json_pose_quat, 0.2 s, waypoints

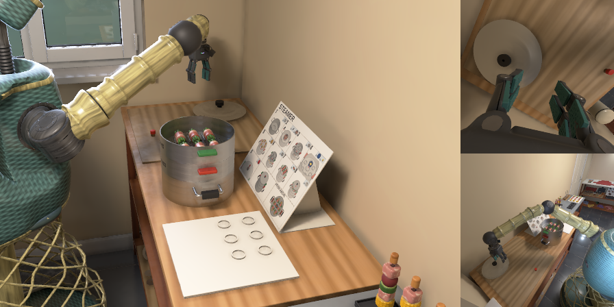R 898 25 199, -1 1 -100, -98 20 1, 62. Base. Camera -609 -1531 927, 66 60 -45, 68 -73 3
{"arm": {"position": [0.898, 0.025, 0.199], "rotation": [0.001, 0.631, -0.776, -0.005], "gripper": 0.062}, "base": [0.000, 0.000, 0.000]}

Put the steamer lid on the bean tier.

{"arm": {"position": [0.944, 0.014, 0.176], "rotation": [0.001, 0.589, -0.808, -0.001]}, "base": [0.000, 0.000, 0.001]}
